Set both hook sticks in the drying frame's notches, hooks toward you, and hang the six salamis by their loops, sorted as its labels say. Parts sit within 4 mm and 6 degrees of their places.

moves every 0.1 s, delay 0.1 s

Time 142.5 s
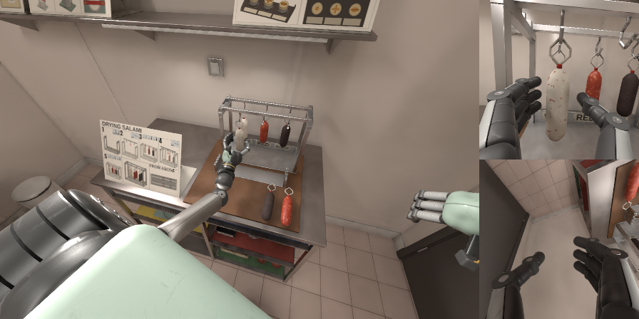C546 R613600301527587541416501554045t500468645i523531646m500531647r477531646e633519211 L498641422526477594596500473057t500538645i523464647m500464647r477463647e437636294

L497486454490500503500
L504489452485501504500e473496473
L510495452481502504500e480496477
L516502455478503504500e491499481
L521510459476504504500e502502487
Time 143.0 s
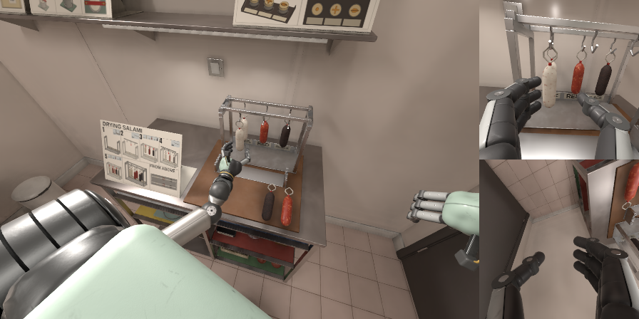C546 R614600301527587541416501554045t500468645i523531646m500531647r477531646e633520212 L499637398528502596596499472057t500538645i523464647m500463647r477463647e422635279

L524514460474504505500e510505492
L525515460473504505500e517506496
L526516460473505504500e522507499
L526516462473505504500e526508503
L525516462473504505500
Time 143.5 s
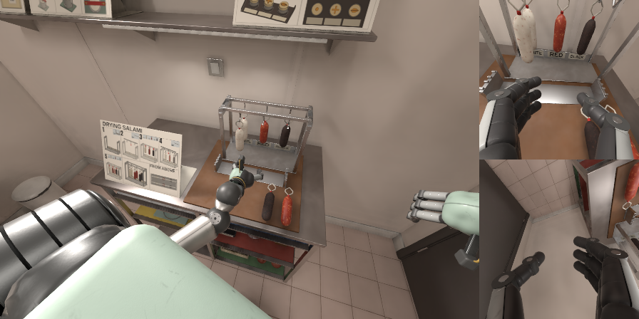C546 R614600301527587541416501554045t500468645i523531646m500531647r477531646e633520212 L512645376533548581594492467057t500538645i523464647m500463647r477463647e428638273

L525515462473504505500
L524515465475504504500
L521514469477504504500
L515510478483503503500
L510506485489502502500
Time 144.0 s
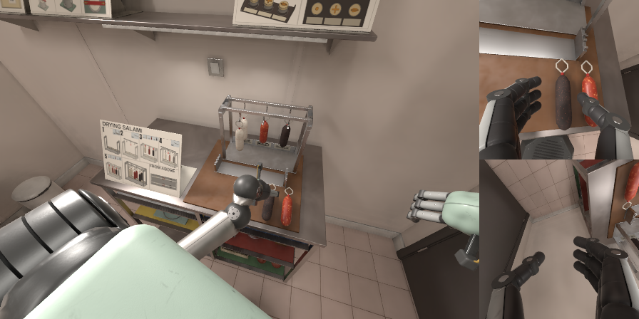C546 R614600301527587541416501554045t500468645i523531646m500531647r477531646e633519212 L525655357532582548592483466057t500538645i523464647m500463647r477463647e444641277

L504502492495501501500
L500500498498500500500
L498500500
hold
hold
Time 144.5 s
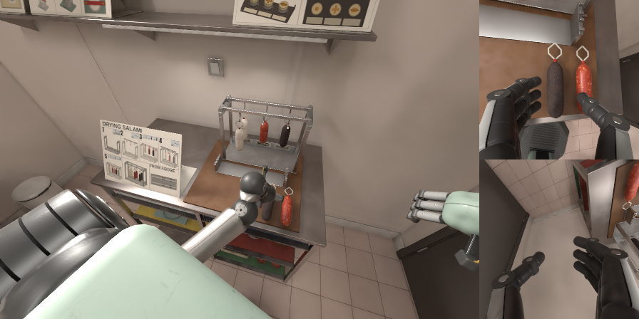C546 R614600301527587541416501554045t500468645i523531646m500531647r477531646e633520212 L528657353532587538592481466057t500538645i523464647m500463647r477463647e449641277

hold
hold
L498500500
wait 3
L500502501499500501500
L502505503498499503500
